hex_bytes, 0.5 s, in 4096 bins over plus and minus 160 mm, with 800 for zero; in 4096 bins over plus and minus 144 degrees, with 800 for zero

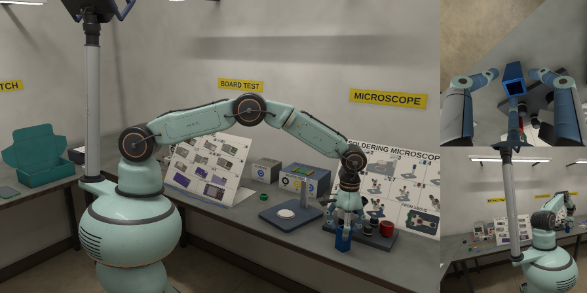R 399 612 977, -1 100 -1, 28 1 96, 58, tips 0 -37 147, 32 19 146, -32 18 146. Base. Camera 686, 0 31 95, 100 1 0

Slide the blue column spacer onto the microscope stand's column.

800800800800800800AD380086A7FB7B47CB80A84F7D6805800800800
